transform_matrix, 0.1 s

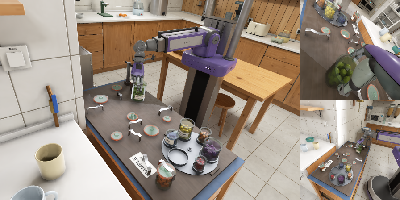R 588 -121 124, -1 0 -100, 75 66 0, 81, tips 15 -1 123, 24 100 120, 6 92 123, -8 28 68, -17 30 59. Base. Camera 1367 521 674, -69 -49 -54, -63 77 11
matrix: -0.656 0.754 -0.005 0.588 0.754 0.656 0.000 -0.121 0.004 -0.004 -1.000 0.124; gripper: 0.081; thumb: 0.015 -0.001 0.123; index: 0.024 0.100 0.120; middle: 0.006 0.092 0.123; ring: -0.008 0.028 0.068; little: -0.017 0.030 0.059
base: 0.000 0.000 0.000

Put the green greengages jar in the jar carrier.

matrix: -0.643 0.766 -0.006 0.605 0.766 0.643 0.000 -0.085 0.004 -0.005 -1.000 0.150; gripper: 0.066; thumb: 0.016 0.024 0.121; index: 0.023 0.091 0.122; middle: 0.006 0.079 0.122; ring: -0.008 0.028 0.065; little: -0.016 0.031 0.058
